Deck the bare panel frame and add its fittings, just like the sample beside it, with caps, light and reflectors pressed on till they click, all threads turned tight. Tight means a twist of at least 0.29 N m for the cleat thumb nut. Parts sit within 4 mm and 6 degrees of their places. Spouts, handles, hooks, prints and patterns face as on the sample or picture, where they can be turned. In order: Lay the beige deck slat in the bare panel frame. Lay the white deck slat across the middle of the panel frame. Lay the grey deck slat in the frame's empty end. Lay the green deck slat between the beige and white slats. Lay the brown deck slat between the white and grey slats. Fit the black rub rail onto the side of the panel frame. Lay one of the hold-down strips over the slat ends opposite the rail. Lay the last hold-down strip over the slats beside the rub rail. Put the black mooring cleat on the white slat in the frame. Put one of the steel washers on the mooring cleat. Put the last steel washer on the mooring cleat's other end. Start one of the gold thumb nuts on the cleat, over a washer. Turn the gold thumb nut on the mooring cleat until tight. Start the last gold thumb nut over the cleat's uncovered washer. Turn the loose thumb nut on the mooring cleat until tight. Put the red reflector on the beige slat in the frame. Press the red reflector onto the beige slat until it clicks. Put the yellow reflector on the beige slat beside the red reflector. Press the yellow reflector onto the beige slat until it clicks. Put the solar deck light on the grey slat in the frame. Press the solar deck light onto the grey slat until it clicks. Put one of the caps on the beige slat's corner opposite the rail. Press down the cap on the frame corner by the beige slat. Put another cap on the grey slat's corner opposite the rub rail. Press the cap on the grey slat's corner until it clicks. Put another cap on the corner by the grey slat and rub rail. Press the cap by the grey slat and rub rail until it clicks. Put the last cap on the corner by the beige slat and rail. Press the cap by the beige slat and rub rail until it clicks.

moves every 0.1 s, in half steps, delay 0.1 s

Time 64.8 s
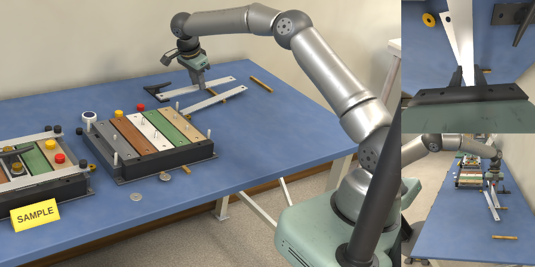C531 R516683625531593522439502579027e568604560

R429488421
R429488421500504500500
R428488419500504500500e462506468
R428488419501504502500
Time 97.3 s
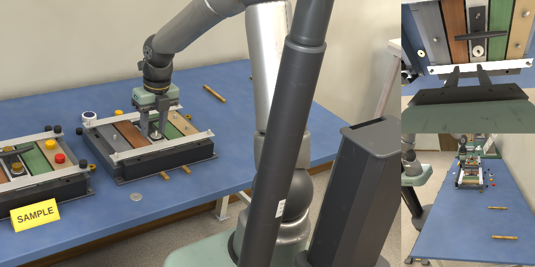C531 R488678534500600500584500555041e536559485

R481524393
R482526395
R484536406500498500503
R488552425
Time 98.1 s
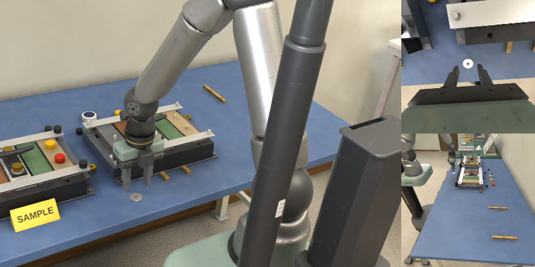C531 R483695502500600500583500556044e526560481

hold
hold
hold
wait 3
R500510500500502500500
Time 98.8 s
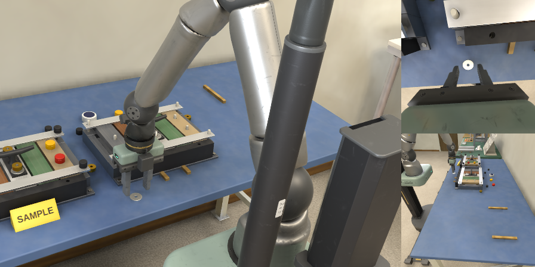C531 R483695502500600500583500556044e526560481

R498520501
R500524503
R501522502
hold
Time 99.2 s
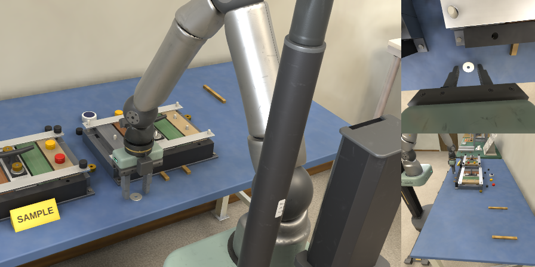C531 R483699502500600500584500555044e523562483

hold
R500500500500500500472
hold
hold
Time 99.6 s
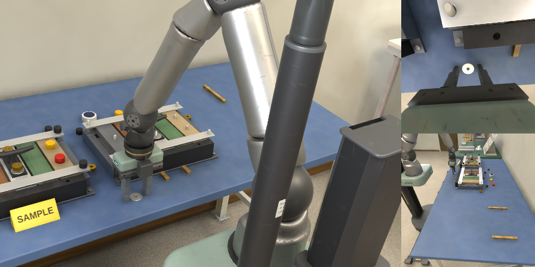C531 R483700502500600500584500555029e522562484

hold
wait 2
R500486500
R500466503
R499440513
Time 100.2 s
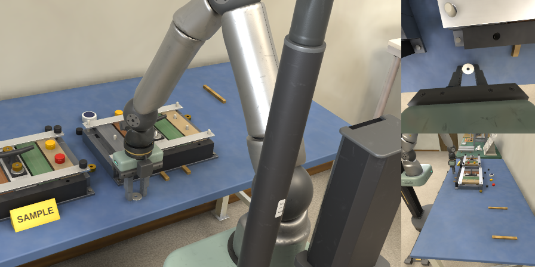C531 R483698502500600500584500555028e525561482

R501422529
R499426557
R497444586
R497460603
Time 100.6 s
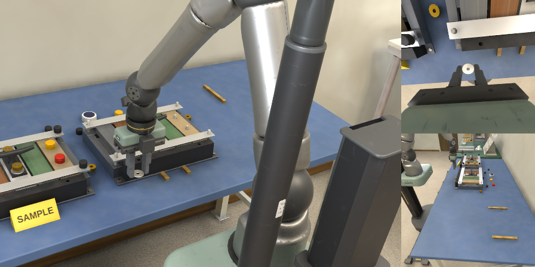C531 R482683511500600500584500555028e533557479

R498466607
R498468607
R498468607
R497468606e503524549
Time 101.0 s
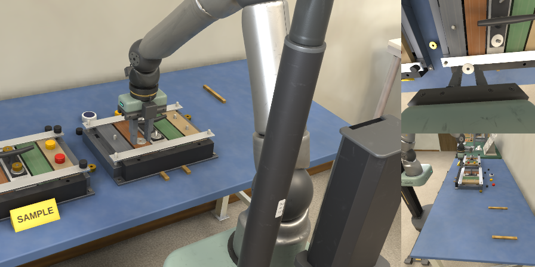C531 R482675535500600499584500555028e533561488

R497468606
R497472606
R498484600
R499522574
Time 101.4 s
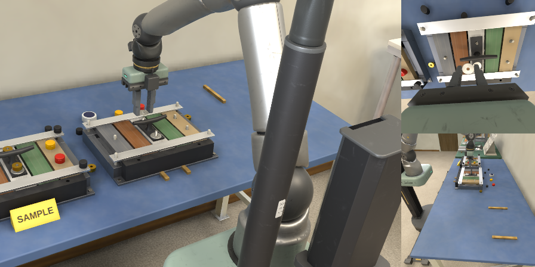C531 R480669558500600499584500555028e532568500

R498556546
R500558520
R499542506
R500520500
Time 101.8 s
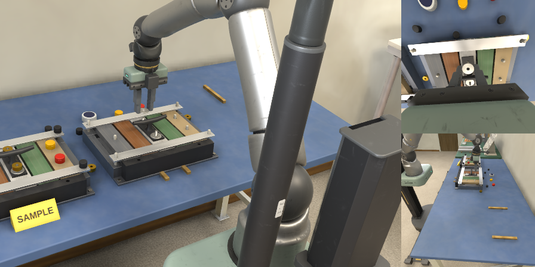C531 R480678567500600500584500555028e530574507

hold
hold
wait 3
R500502500
hold
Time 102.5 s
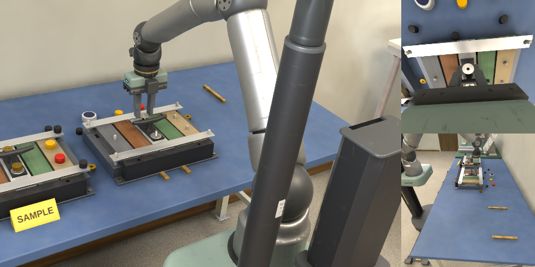C531 R480680567500600500584500555028e529574507

hold
hold
R499504498
R499508498
R500510500
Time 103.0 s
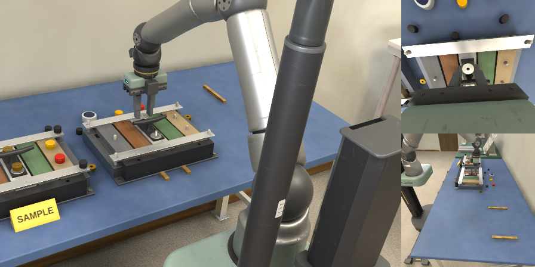C531 R480681567500600500584500555028e529575508

R502512499
R502514499
R500516500
R500516500
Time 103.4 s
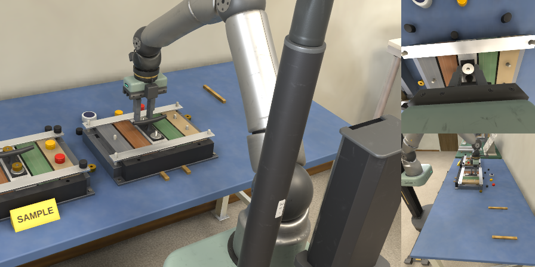C531 R480684567500600500584500555028e529576509

R500514500
hold
hold
hold
R500502500500500500510
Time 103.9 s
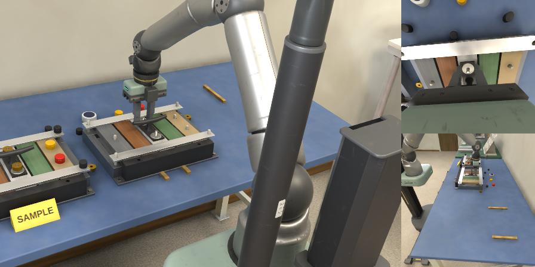C531 R480686567500600500584500555029e528576509

R500502500500500500509
hold
hold
R500492500
R500478500
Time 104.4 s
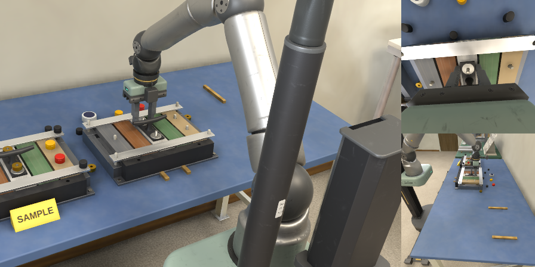C531 R480686567500600500584500555038e528576509

R507466507500492500500
R518460522500480500500
R529466531500470500500
R534480534500464500500
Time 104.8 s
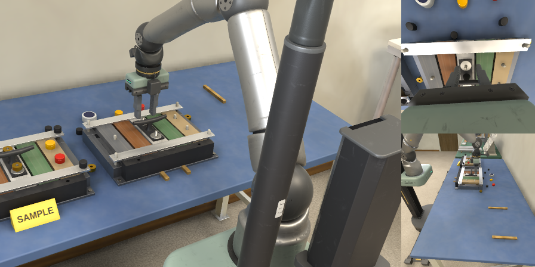C531 R483678570500600500578500563038e532574509

R533490536500462500500
R534494537500464500500
R536492536500464500500
R536492536500462500500
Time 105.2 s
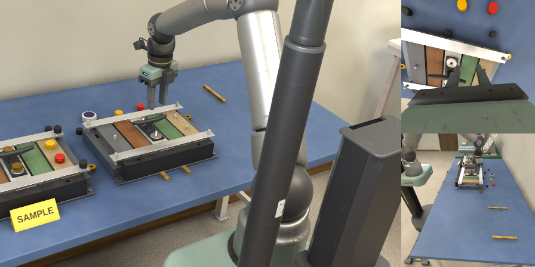C531 R490676578500600500557500582038e538576512

R534494537500462500500
R534492537500464500500
R534492534500464500500
R533492536502462499500
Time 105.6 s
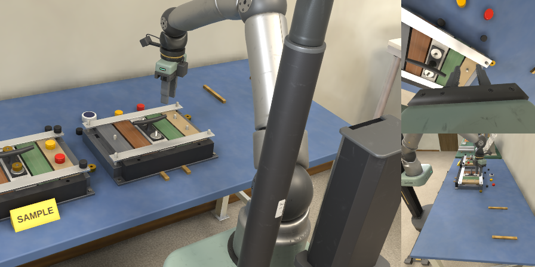C531 R498674586500600500531500595038e543579517

R534492537502462499500
R534492537500464500500
R537496538500464500500
R534500537500462500500
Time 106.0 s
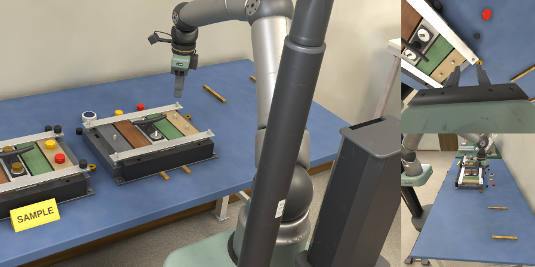C531 R505672594500600500503500600038e548583521

R532518531500466500500
R527546527500472500500e523534528
R517568520500480500500
R510580510
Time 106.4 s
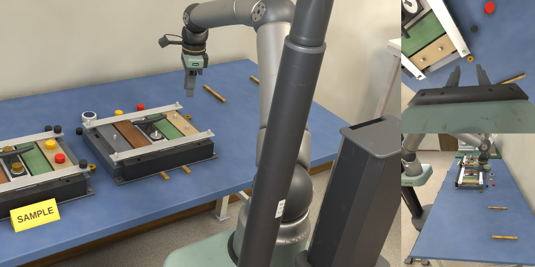C531 R512679601500600500479500598038e552590527

R501572502
R499550498
R500528500
hold
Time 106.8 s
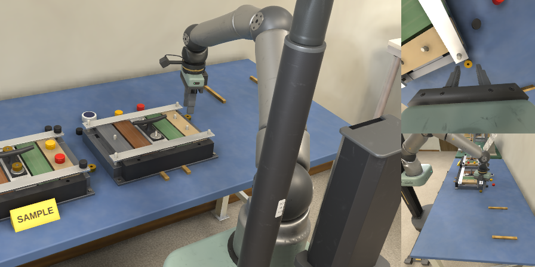C531 R512692601500600500477500597038e551595530

R500502500
hold
hold
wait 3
R500508500501498502500
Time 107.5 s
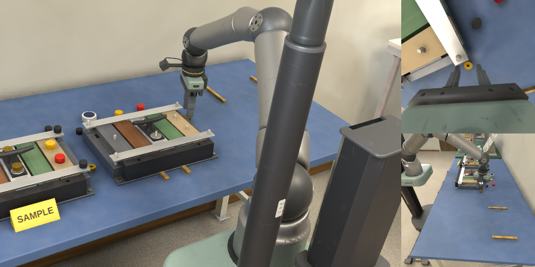C531 R512693601500600500477500597038e551595530

R500516500
R500522500
R500524500
R500522500
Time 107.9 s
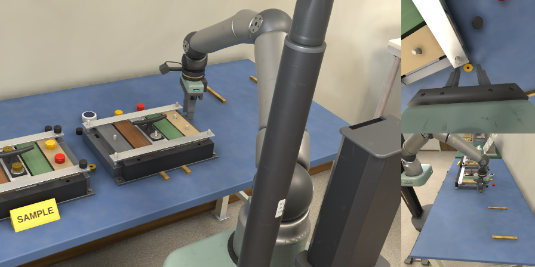C531 R512697601500600500476499597038e551597531

R500516500
R500508500
hold
R500500500
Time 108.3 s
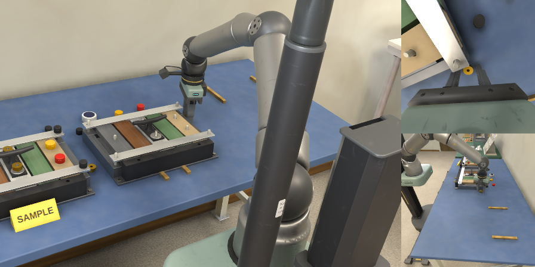C531 R512700601500600500476499597038e551598532

R500500500500500500472
hold
hold
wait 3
R500488500
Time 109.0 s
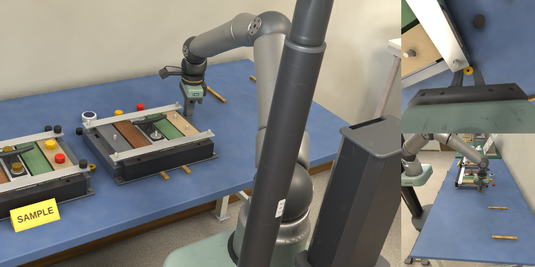C531 R512700601500600500476499597022e551598532

R500470500
R500444500
R499424498
R492410486500496500500
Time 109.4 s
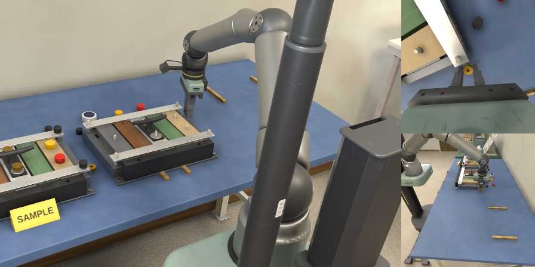C531 R512691601499600501476499597022e552593528

R485412469500494500500
R475434444500490500500
R465460424500484500500
R461478410499482498500
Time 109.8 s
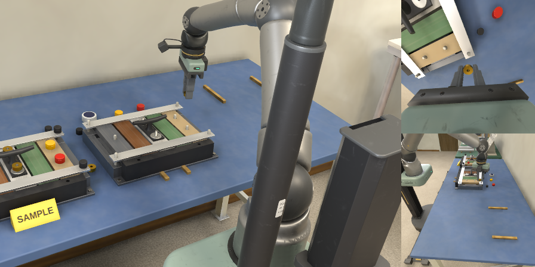C531 R508675592499600501470499595022e552580519

R458486407497482500500
R458490407498480501500
R458492407498480501500e500464456
R458492407500482500500e497468458
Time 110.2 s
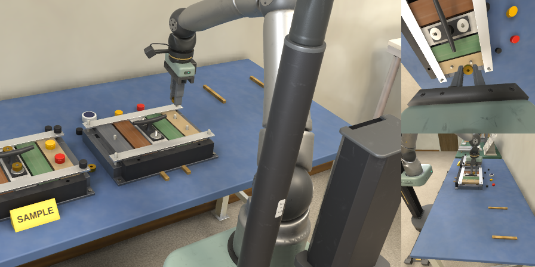C531 R500672572499600501457499590022e551570508

R462496412500482500500
R467518423498486501500
R474540443498490501500
R486542470500494500500
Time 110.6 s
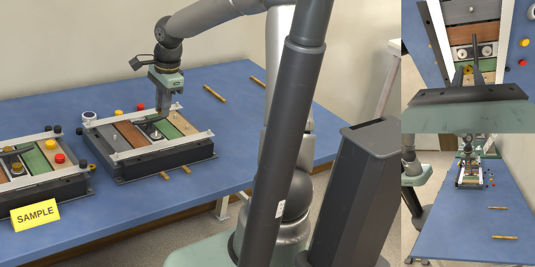C531 R492674554499600501446499584022e549566502

R495532489
R499516498
R500504500
hold
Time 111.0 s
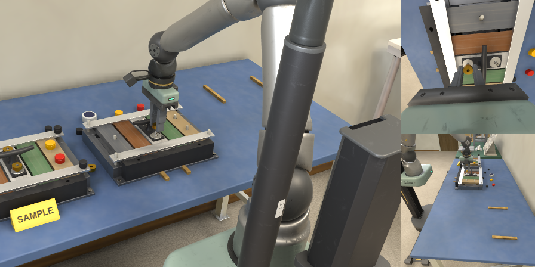C531 R491679551499600501445499583022e548567504

hold
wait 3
R500504500
R500510500499500498500
R500514500
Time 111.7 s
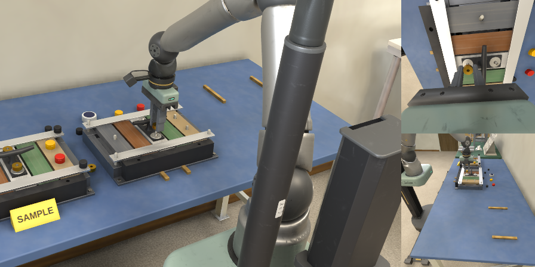C531 R491680551499600501445499583022e547568504

R500514500
R500514500
R500514500
hold
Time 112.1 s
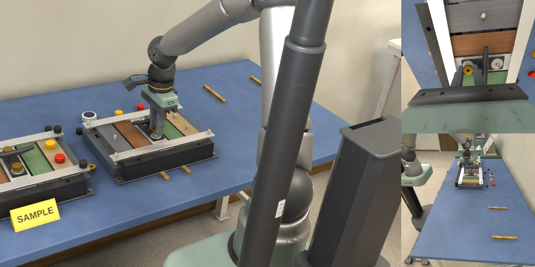C531 R491683551500600500445500583022e546569506

hold
hold
R501504502500544500500
R501504502500590500500
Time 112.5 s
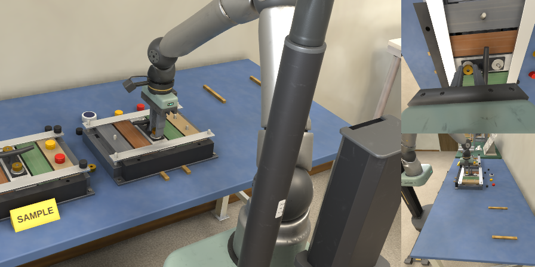C531 R491683551500600500456500590022e545569505

R501504502500608500500
R501504502500610500500
R501504502500610500500
R501504502500610500500
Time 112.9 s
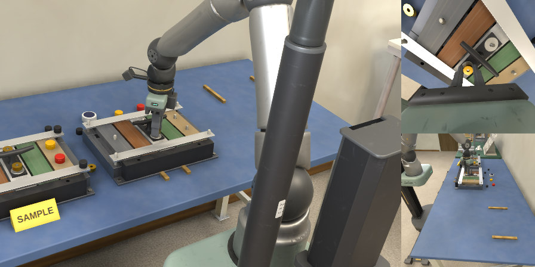C531 R491683551500600500535500594022e539567501

R501502502500610500500
R501502502500610500500
R501502502500610500500
R501502502500610500500
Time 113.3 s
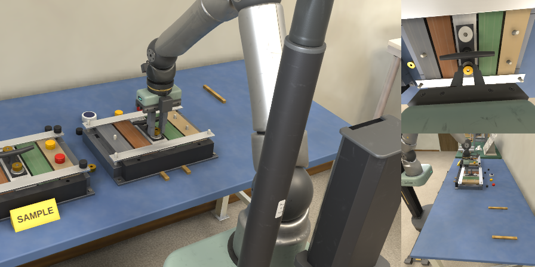C531 R491683551500600500593500538022e533566497

R501502502500610500500
R501502502500610500500
R501502502500608500500e480500490
R501502502500608500500
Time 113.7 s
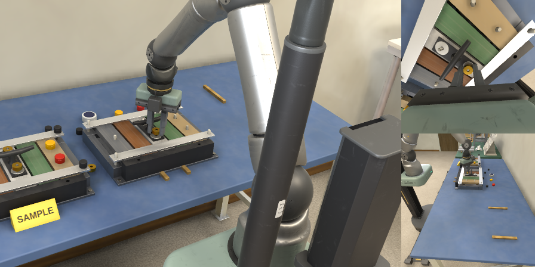C531 R491683551501600500591499458022e527566493

R501502502502610499500
R501502502502610499500
R501502502500608500500
R501500502500608500500
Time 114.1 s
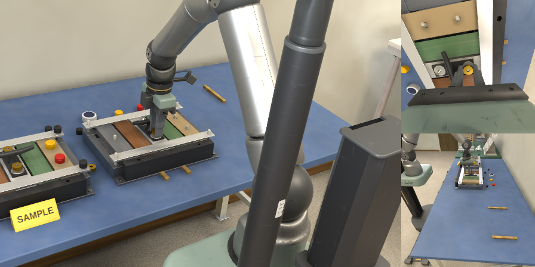C531 R490684551501600499531499405022e522566490

R501500502500608500500
R501500502500610500500
R501500502500608500500
R501500502500600500510
